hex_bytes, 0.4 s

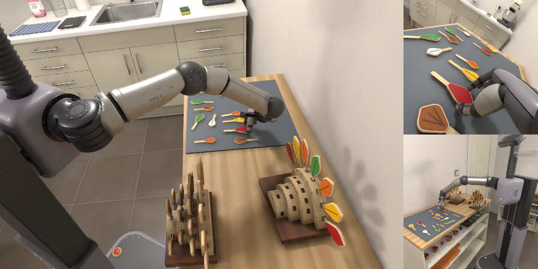R 96 688 782, -35 94 0, -1 0 100, 19, tips 13 17 105, 12 59 105, 5 37 53, -9 35 48. Base. Camera 712, -7 67 74, 99 11 0

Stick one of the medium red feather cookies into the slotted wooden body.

87B7FA6CB800800800F257FD7E08067FA81A8078007FF81880080081D800800800
